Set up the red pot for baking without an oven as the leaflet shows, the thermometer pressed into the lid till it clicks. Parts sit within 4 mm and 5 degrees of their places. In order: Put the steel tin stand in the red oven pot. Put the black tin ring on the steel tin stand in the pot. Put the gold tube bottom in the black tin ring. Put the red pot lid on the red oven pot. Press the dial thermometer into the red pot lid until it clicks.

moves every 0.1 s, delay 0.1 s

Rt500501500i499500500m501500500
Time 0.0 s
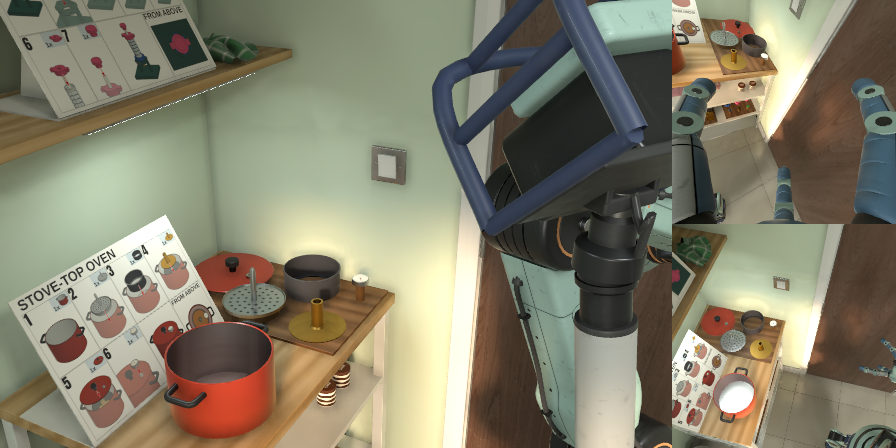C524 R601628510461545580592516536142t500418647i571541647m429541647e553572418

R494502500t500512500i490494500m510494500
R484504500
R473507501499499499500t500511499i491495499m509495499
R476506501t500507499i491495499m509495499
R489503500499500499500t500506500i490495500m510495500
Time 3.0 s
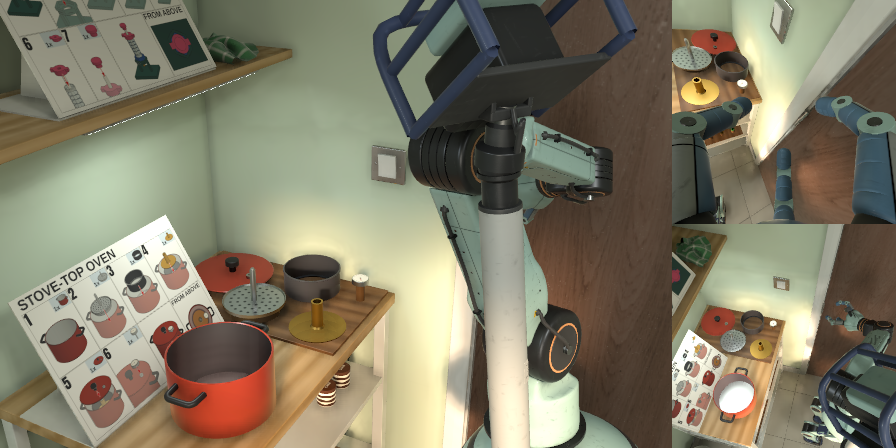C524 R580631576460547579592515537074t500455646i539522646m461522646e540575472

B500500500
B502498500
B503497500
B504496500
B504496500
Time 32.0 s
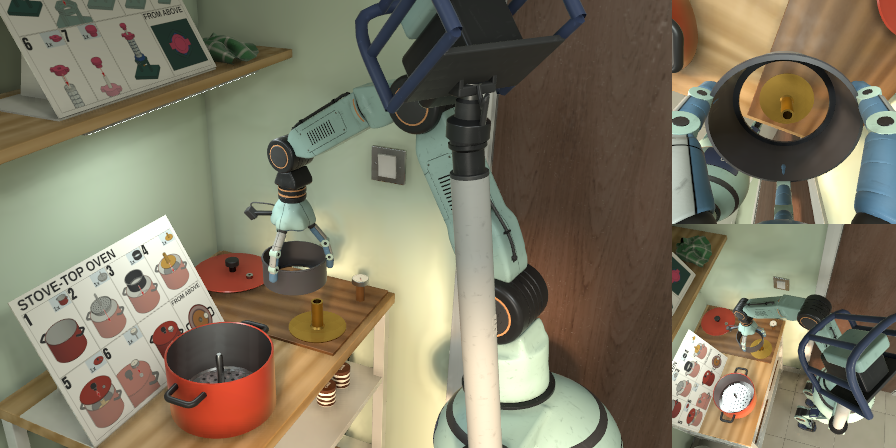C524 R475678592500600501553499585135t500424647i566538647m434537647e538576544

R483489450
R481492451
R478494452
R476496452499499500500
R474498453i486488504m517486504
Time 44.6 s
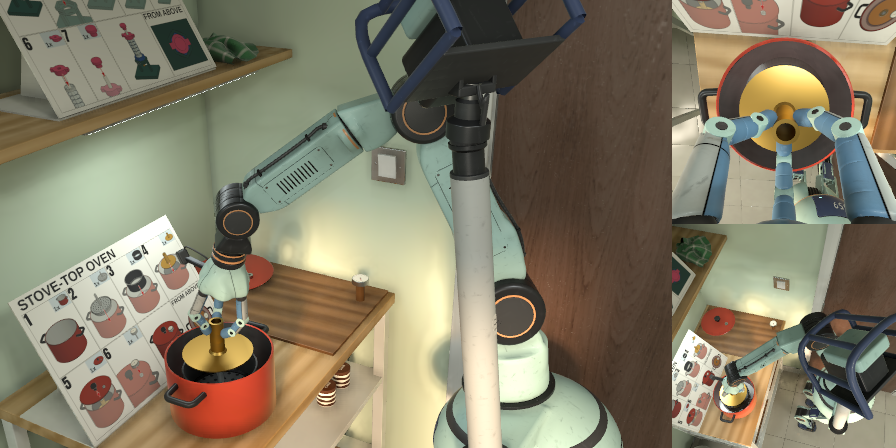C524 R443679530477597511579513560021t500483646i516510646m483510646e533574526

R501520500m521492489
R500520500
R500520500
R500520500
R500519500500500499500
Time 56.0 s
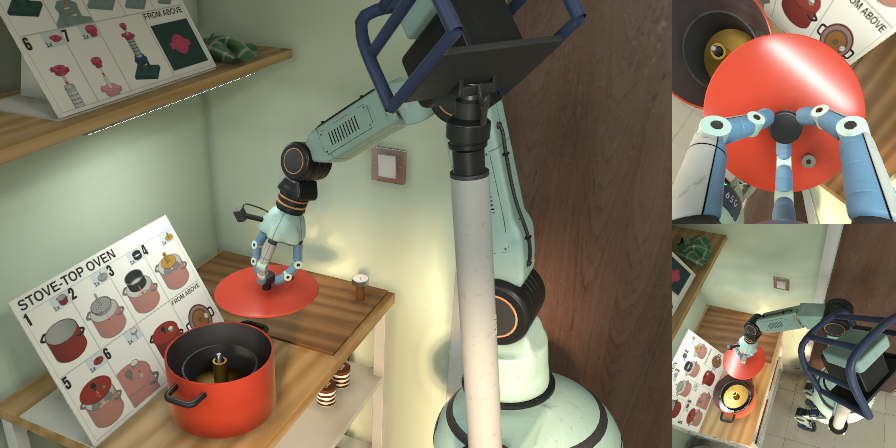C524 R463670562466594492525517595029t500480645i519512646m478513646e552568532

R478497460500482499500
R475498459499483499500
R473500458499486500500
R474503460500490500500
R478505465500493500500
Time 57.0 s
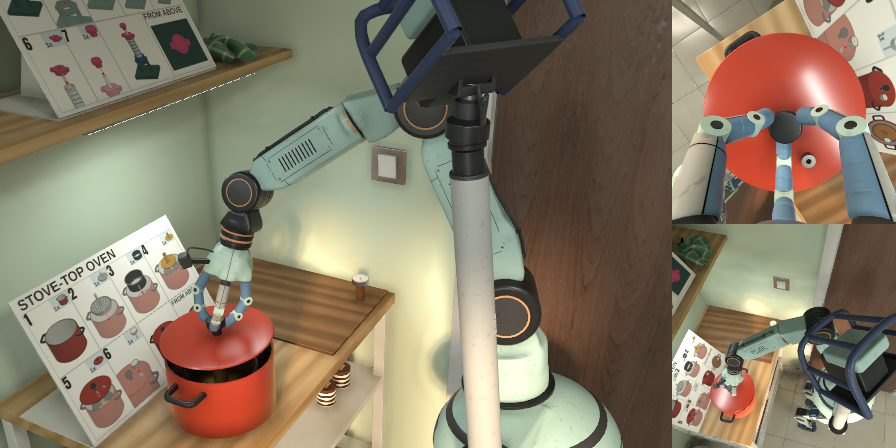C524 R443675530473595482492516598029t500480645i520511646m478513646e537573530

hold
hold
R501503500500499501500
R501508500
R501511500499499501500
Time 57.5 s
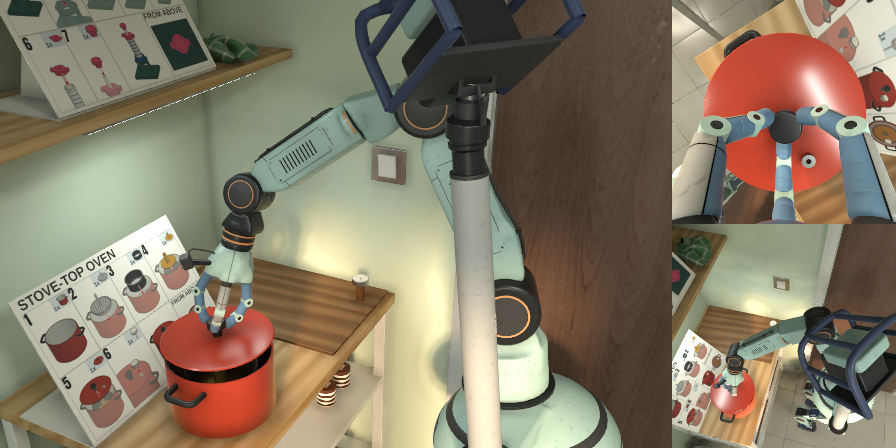C524 R443676530472594482491516598029t500480645i520511646m478513646e537573531

R501511500499499502500
R501510500
R501509500500499501500
R501508500
R500506500
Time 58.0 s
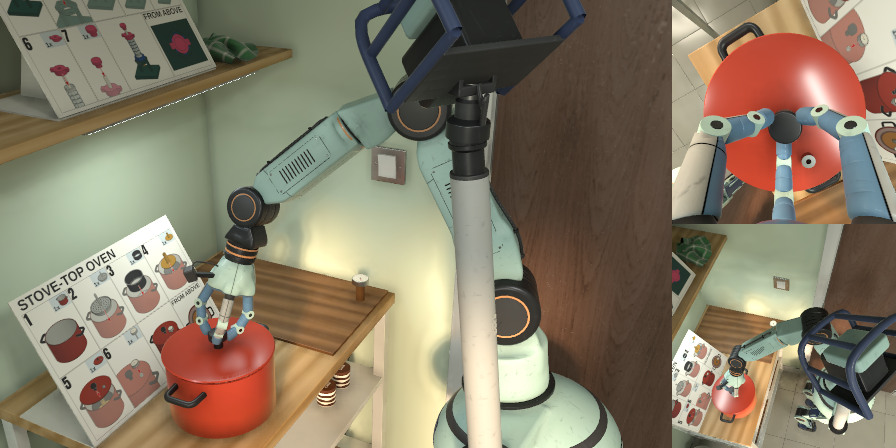C524 R444683530470593480489517598029t500480645i519511645m478513646e534574531

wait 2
R500501500t500517492i478486487m524486486
Rt500506498i492495497m509495497
Rt500499500i501500500m499500500
Rt500497500i502501500m497502500
Rt500496500i504502500m496502500
Rt500487500i509506500m491506500
Ri509506500m493504500
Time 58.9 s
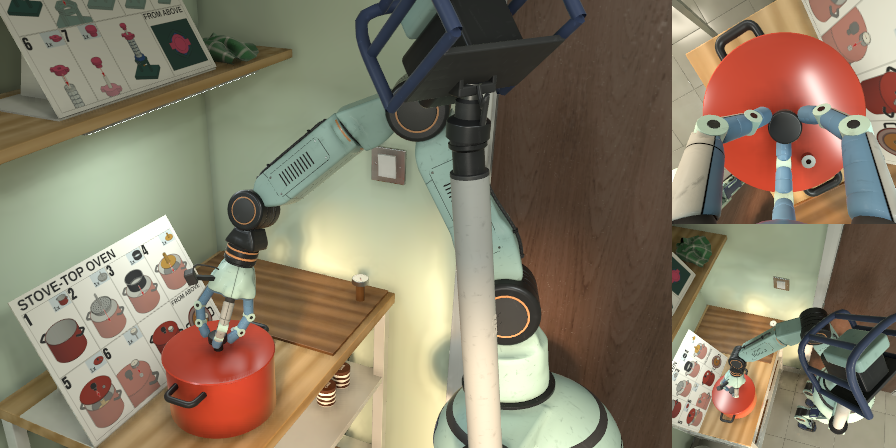C524 R444684530470593480488517598036t500476646i522513646m475514646e534575531

Rt500492500i506504500m496502500
hold
hold
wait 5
R501490501t500497500i503501500m498502500
R502481503
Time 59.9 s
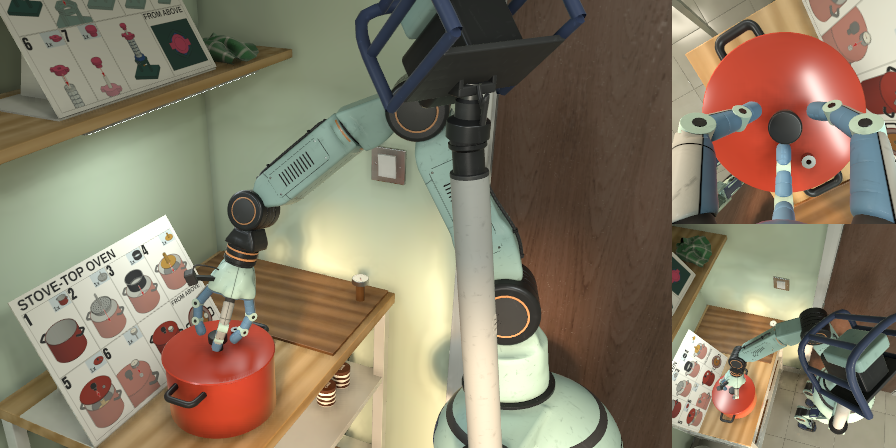C524 R444684530470593481488517598054t500465646i530518646m469517646e534575531

R508478511499502499500
R514482521499503498500
R521490531499507497500
R525499538499510495500
R527505540499513494500
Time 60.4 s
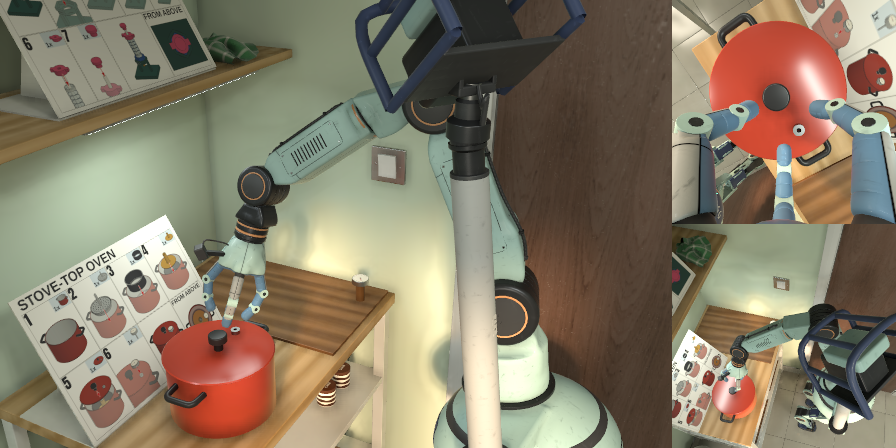C524 R450675538471594481495518598060t500462646i533519646m467519646e542572532

R526508539499516493500
R525508537499517493500
R524509537499517493500
R524509537499517493500
R525509537500517493500
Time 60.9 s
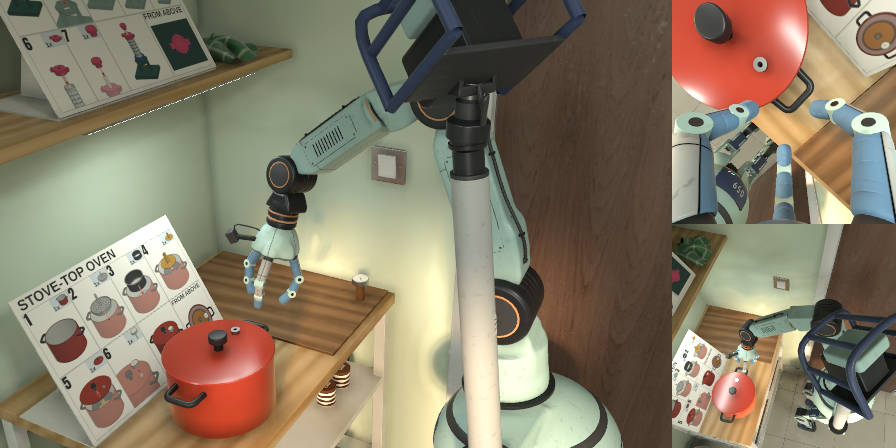C524 R465678559477596485525521595060t500462646i533519646m467519646e545571535

R525509537500517493500
R524508536500517493500
R524508537501517494500
R524508538501517494500
R524509538501517494500
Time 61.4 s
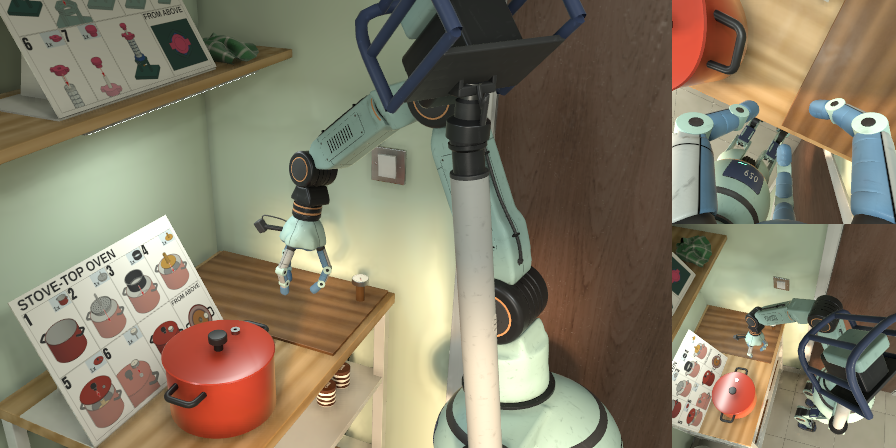C524 R479683579485598490556517581060t500462646i533519646m467519646e545572540

R524509537501517494500
R524508536502517494500
R524508536502517495500
R524508537502517495500
R525509537502517495500
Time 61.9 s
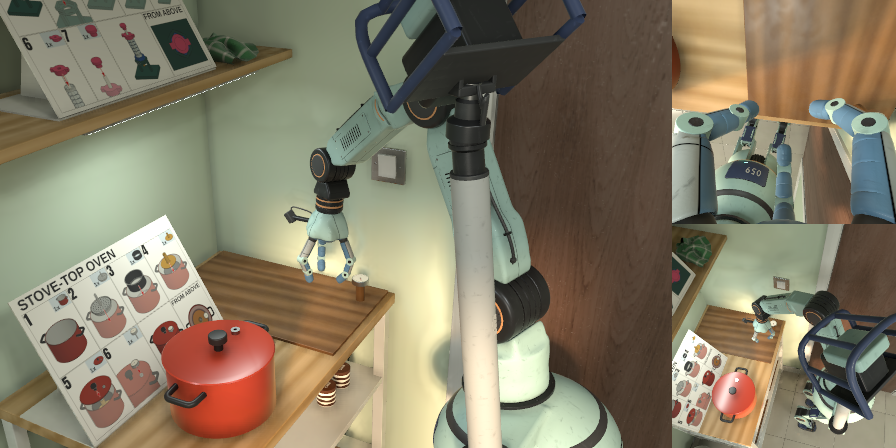C524 R494688600492600494581510558060t500462646i533519646m467519646e544575548

R526510539503516495500
R526511540503515496500
R524514537502511497500
R521517532502507498500
R513517521
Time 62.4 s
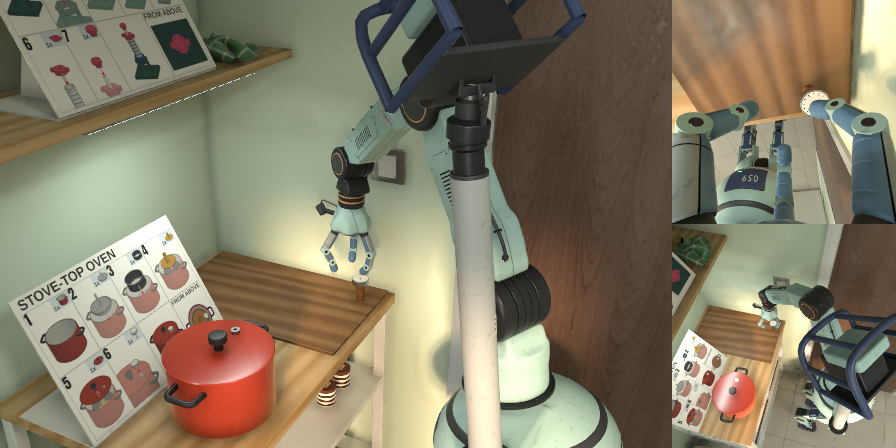C524 R509694620499600498594502534060t500462646i533519646m467519646e544579559

R507516511501501500500
R503510504
hold
hold
hold
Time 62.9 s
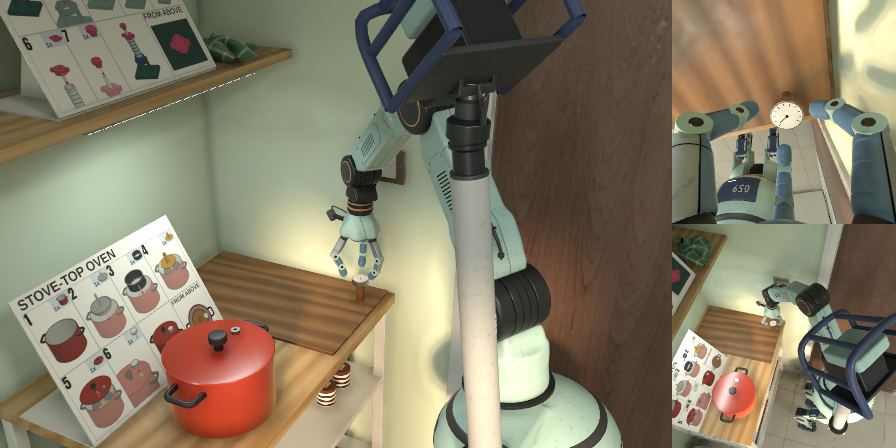C524 R513700627499600500595501531060t500462646i533519646m467519646e543583565

R501507500500500499500
R502514501
R501515501500500499500
R501512501
R500507500
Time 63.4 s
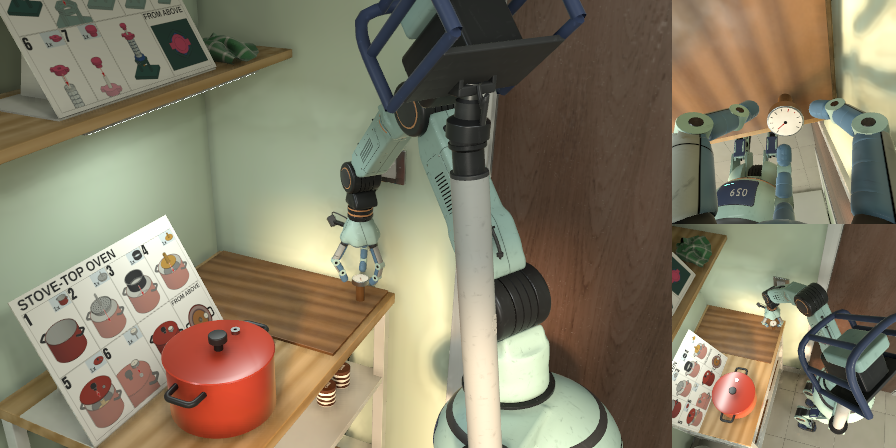C524 R514705627501600500595500531060t500462646i533519646m467519646e542585567

hold
R500500500
hold
Rt500504500i496498500m504497500
hold
hold
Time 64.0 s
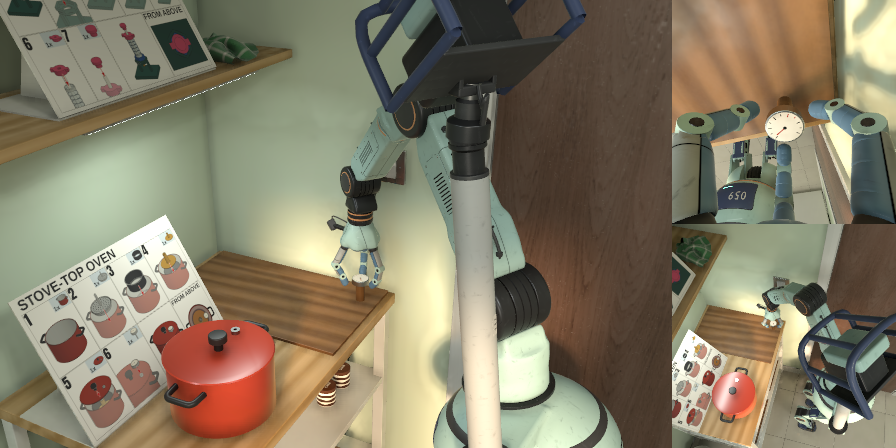C524 R514707627501600500595499531056t500464646i532518646m469518646e541585568

Rt500504500i497498500m504498500
Ri497498500m504498500
Rt500504500i497498500m504498500
Rt500504500i497498500m504498500
Ri497498500m504498500
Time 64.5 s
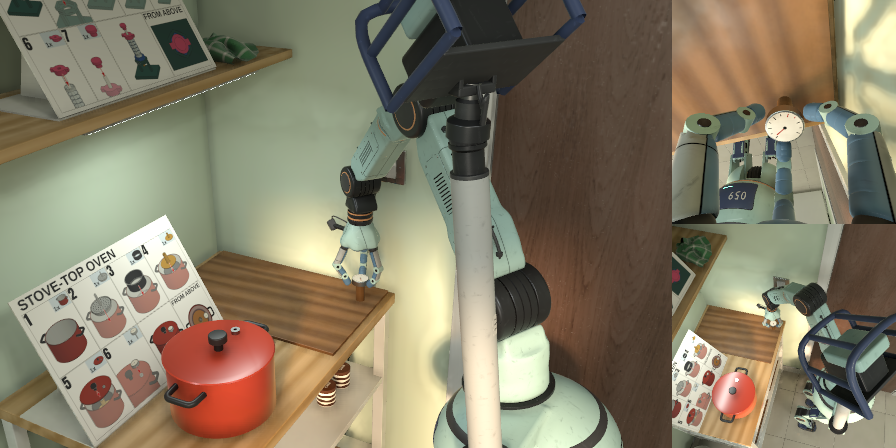C524 R514707627501600500595499531044t500470646i527515646m474515646e541585568

Rt500504500i497498500m504498500
Rt500503501i497499501m504498500
Rt500504501i501501501m499500500
Rt500511496i485492494m516491493
Rt500524487i469482481m531482480
Rt500532480i459476468m541476467
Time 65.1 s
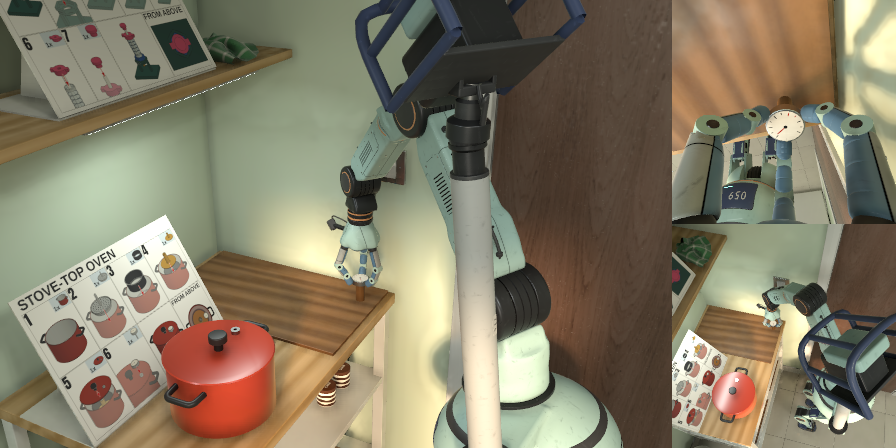C524 R514707627501600500595499531036t500475647i524514646m478513646e541585568

hold
Rm539477469
hold
hold
R500489500
R500477500
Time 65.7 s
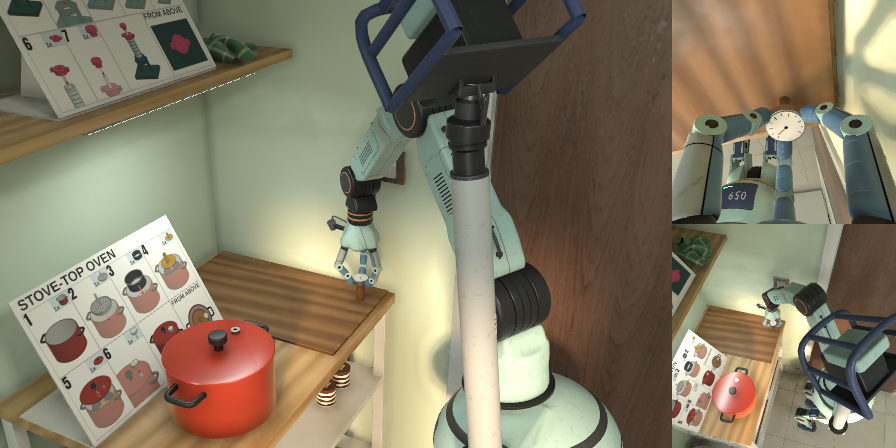C524 R514707627501600500595499531034t500477645i524513646m479513646e541585568

R499466498
R497460495
R490461485
R482466475
R475475465500499500500
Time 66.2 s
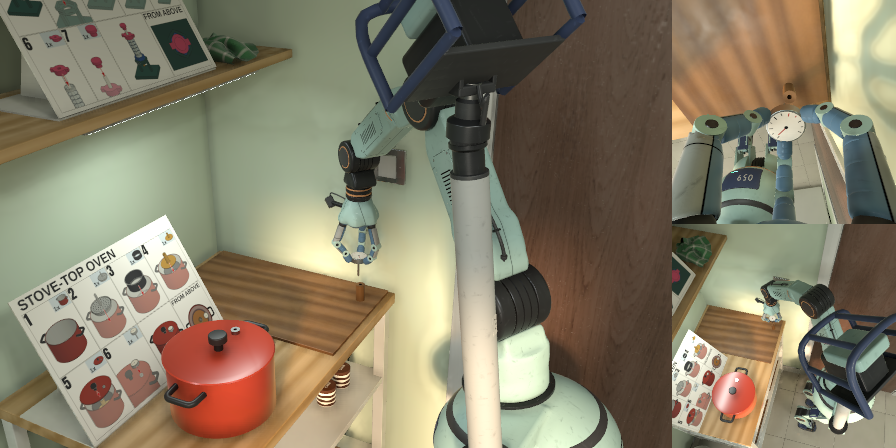C524 R512689624500600500595500531034t500477645i524513646m479513646e545578558

R471483459
R469488457500499500500
R468491456
R468492455499499500500
R469491455
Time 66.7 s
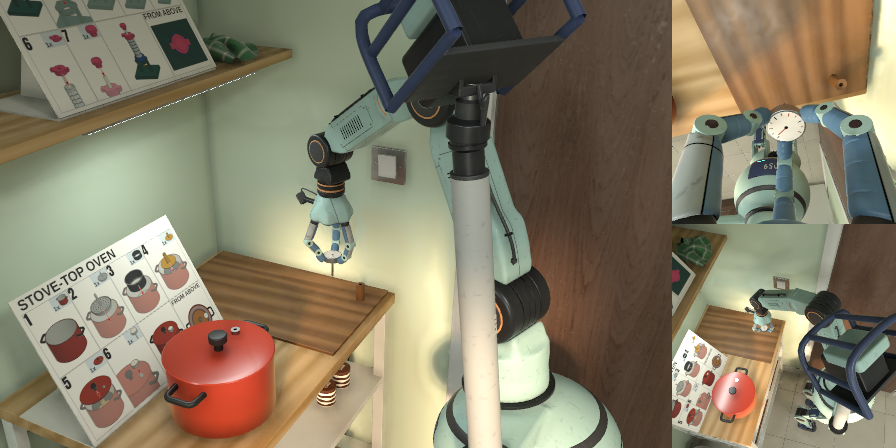C524 R495679603501600501595499532034t500477645i524513646m479513646e545573545

R469491456499499500500
R468491456
R468492456499499500500
R468491456499498501500
R468491457
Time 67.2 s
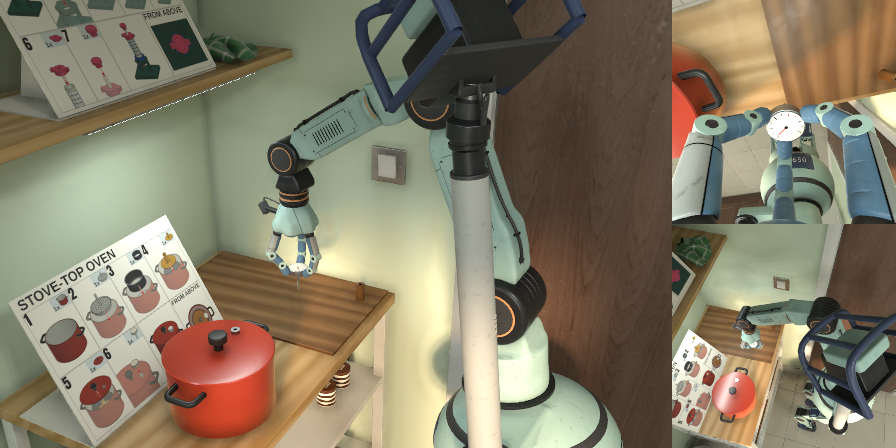C524 R477674578501600501594498534034t500477645i524513646m479513646e543572538

R468491456499499500500t500529482i459478468m539478469
R468492457
R468493457500499501500
R471496461
R475499465
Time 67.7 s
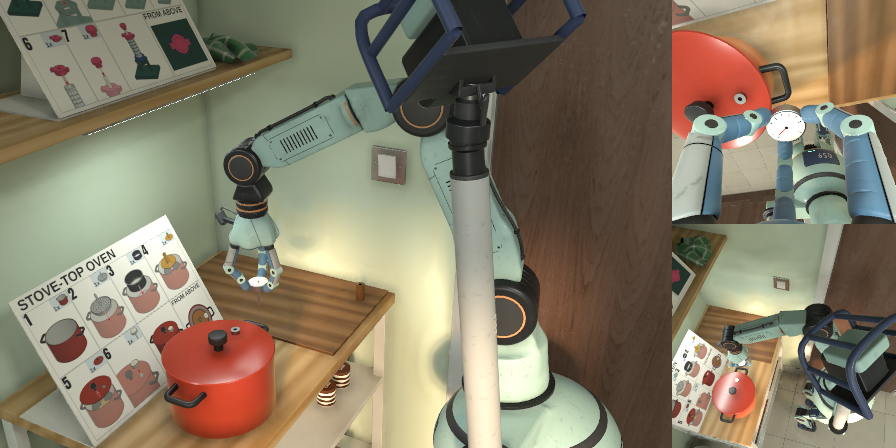C524 R458670555501600501593499536034t500477645i524514646m479513646e536574534

R482505476499500500500
R490510487
R496507495
R499503498
hold
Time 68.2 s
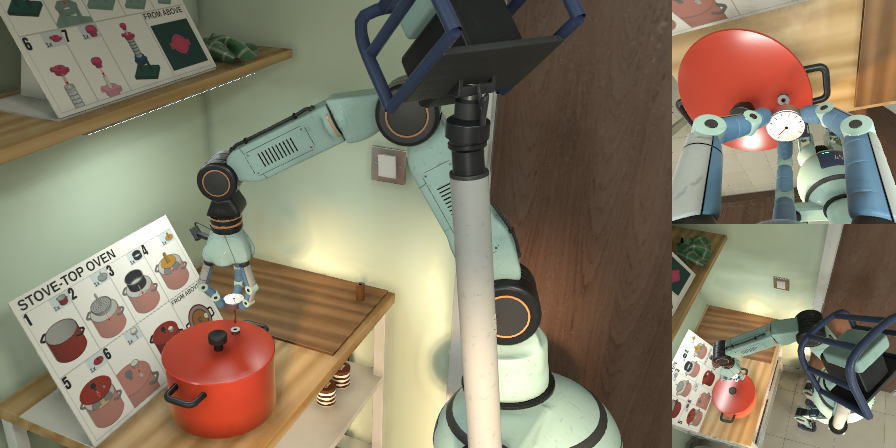C524 R449672544501600501593499536034t500477645i524514646m479513646e530577531

hold
hold
R500501500500502500500
R499504499500503500500
R499505499500504500500t500528484
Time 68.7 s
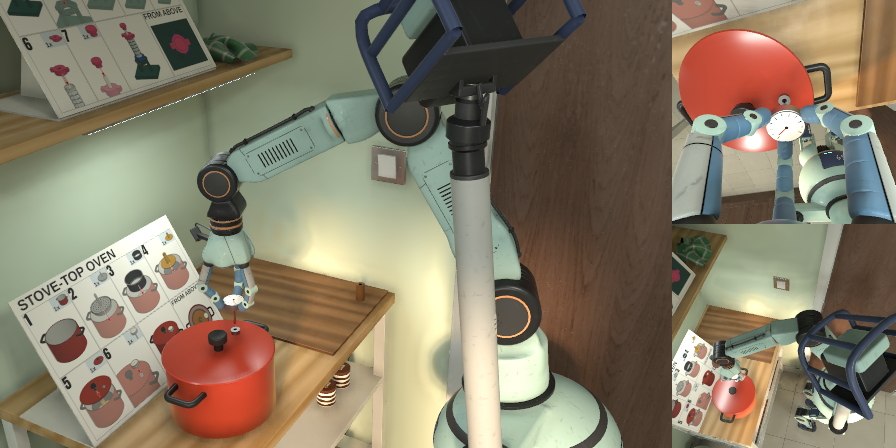C524 R449673543501600500594499534034t500477645i524514646m479513646e530577531

R499505500500504500500
R499505500
R500505500
R500505500
R500505500
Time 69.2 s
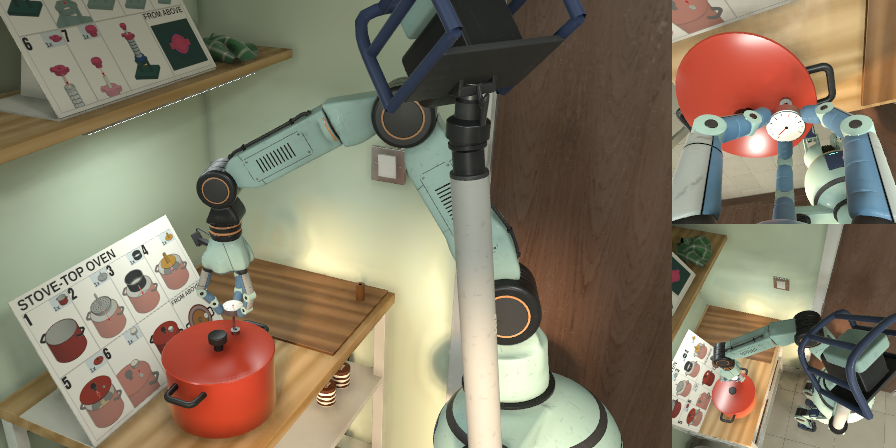C524 R449676543501600500595499531034t500477645i524514646m479513646e528578532

R500505500
R500505500
R500505500
R500505500
hold
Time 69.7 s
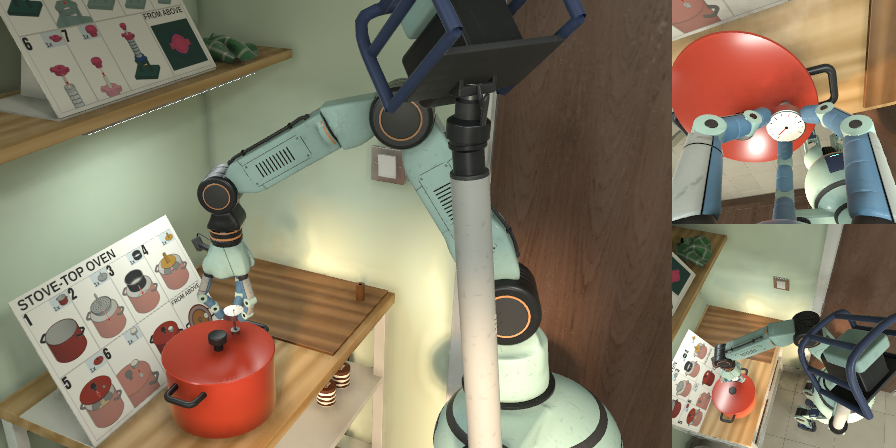C524 R449679543501600500595499531034t500477645i524514646m479513646e527578532

hold
R499501500
Ri459478467
R499502500
R499505500
R499509500
R500512500i460479468
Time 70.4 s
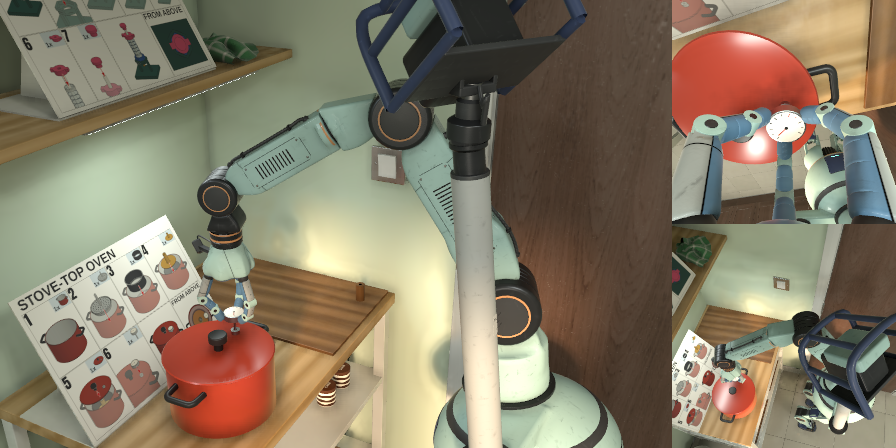C524 R449680543501600500595499531034t500477645i523514645m479513646e527578532

R499513500
R500514500
R500517500t500529482i462477471m539477469
R499516500
R499514500
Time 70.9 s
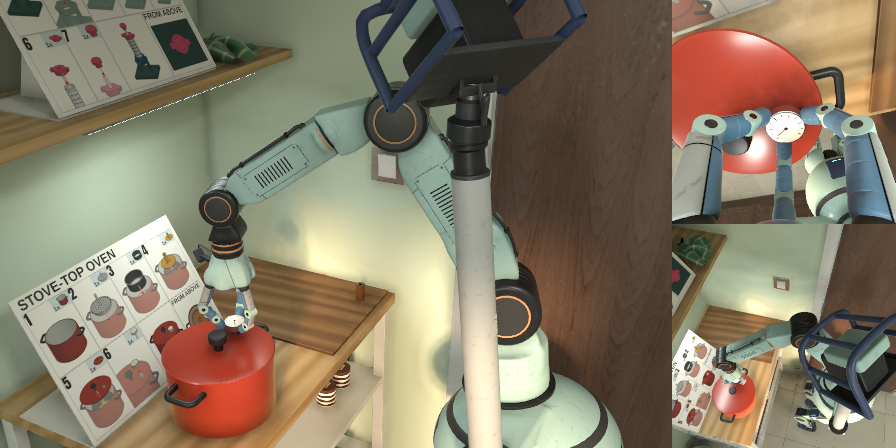C524 R449685543501600500595499531034t500477645i523514645m479513645e525580532

hold
R499510500
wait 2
R499507500
R499503500
R499500500
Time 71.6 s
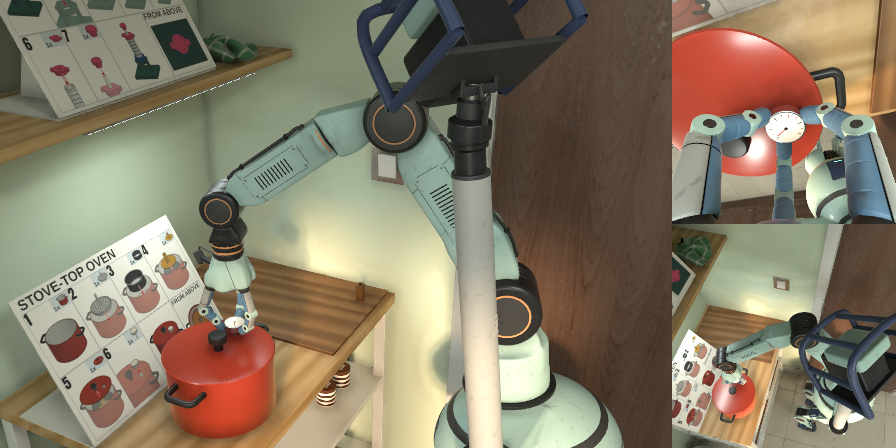C524 R449685543501600500595499531034t500477644i523514645m479512645e524580532

R499498500
R499498500
R500498500
hold
hold
R500499500t500524488i469483481m531482480
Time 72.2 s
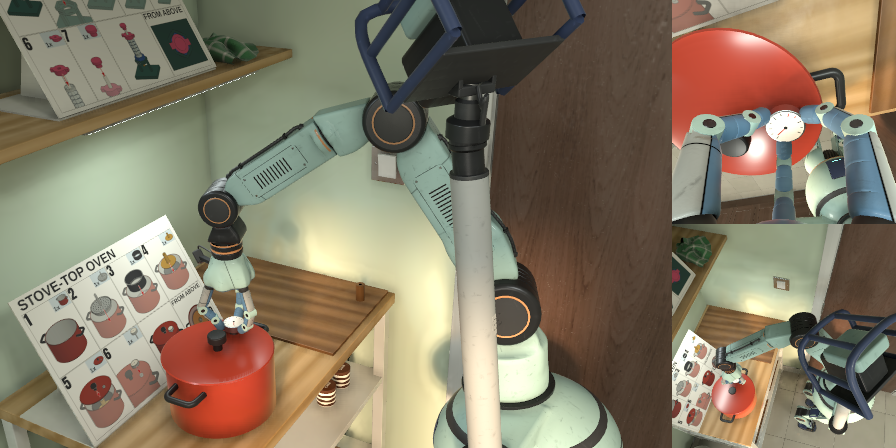C524 R449685543501600500595499531034t500476644i523513645m479512645e525580532

R500500500t500508497i488493496m512493495
Rt500499500i501500500m499500500
Rt500497500i502501500m498501500
Rt500496500i503503500m496502500
R500498500t500481501i515509500m482510500
R500490500t500469501i526516500m471517500
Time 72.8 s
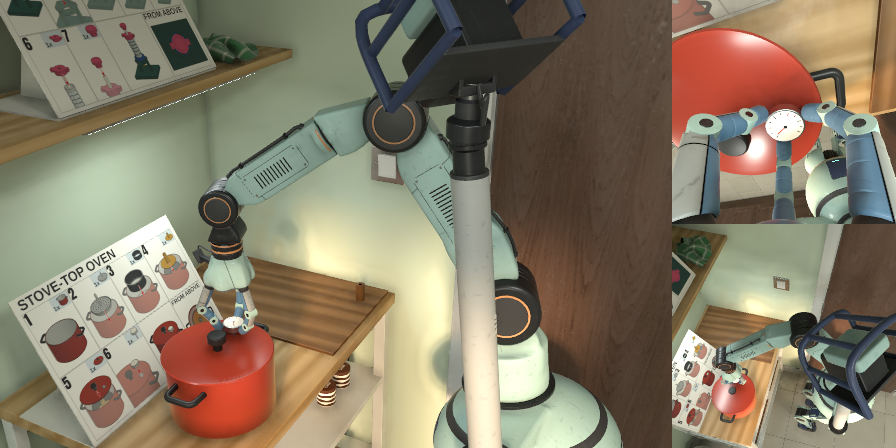C524 R449685543501600500595499531040t500472645i526514646m476514646e525580532

R501480500t500474501i521513500m476514500
R502471500500500503500i513508500m486508500
R503465499501500506500i504502500m496502500
R508463498502500510500
R513464498502500514500
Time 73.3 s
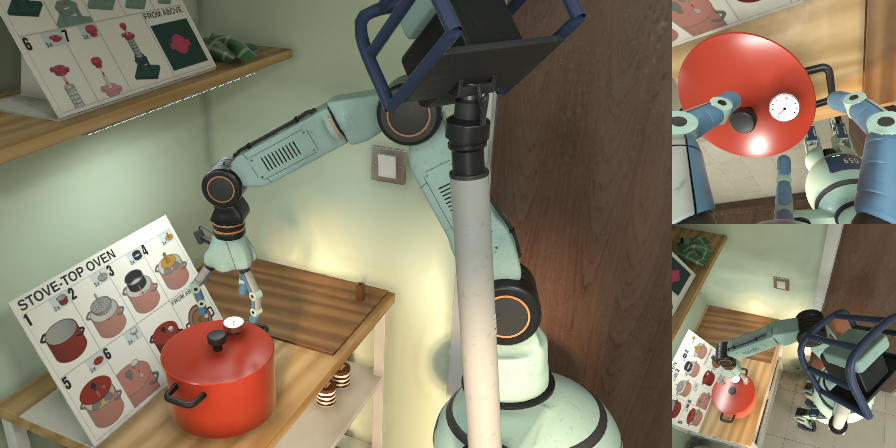C524 R449673543496600501595503531099t500442646i550529646m450529647e532576531

R517467498502500514500
R519472498502500513500
R516478497501500509500
R512483498501500505500
R506491499
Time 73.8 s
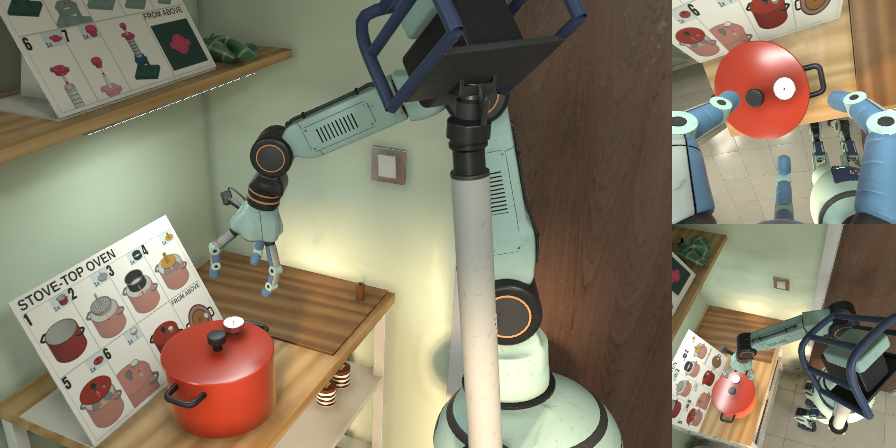C524 R457656542473596505592524531099t500442646i550529646m450529647e556567527

hold
hold
hold
R500500500
hold
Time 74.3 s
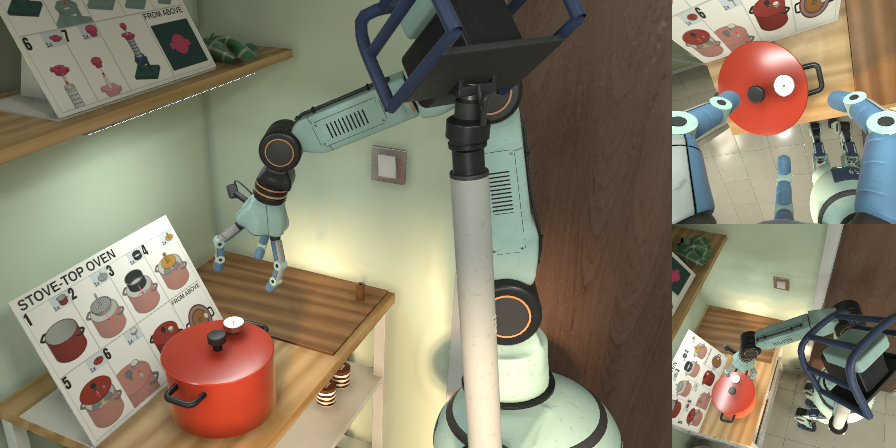C524 R459653541471596506591525532099t500442646i550529646m450529647e560566527

hold
hold
hold
hold
hold
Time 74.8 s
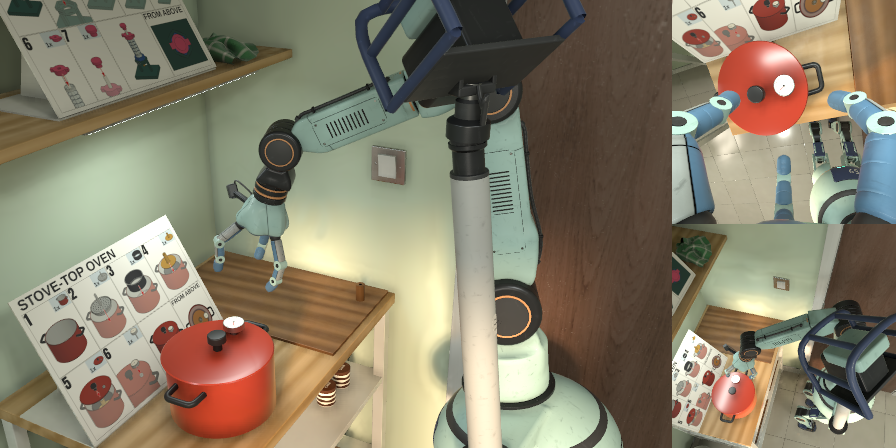C524 R459653541472596506591525532099t500442646i550529646m450529647e560566527

hold
hold
hold
hold
hold
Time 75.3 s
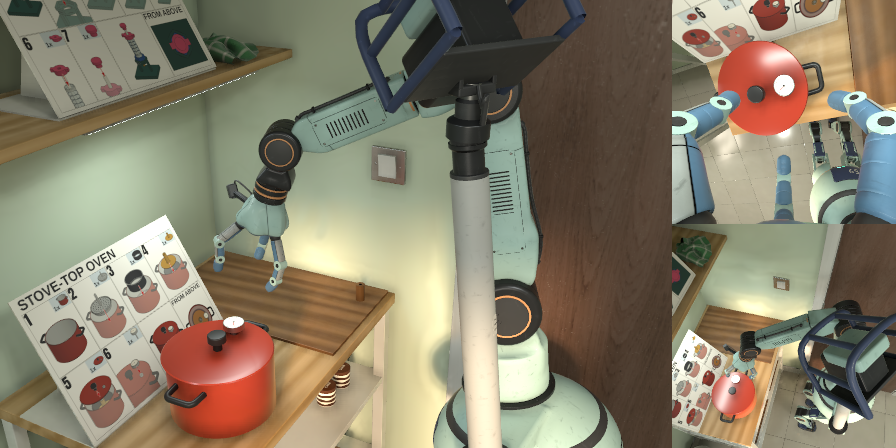C524 R459653541472596506591525532099t500442646i550529646m450529647e560566527

done
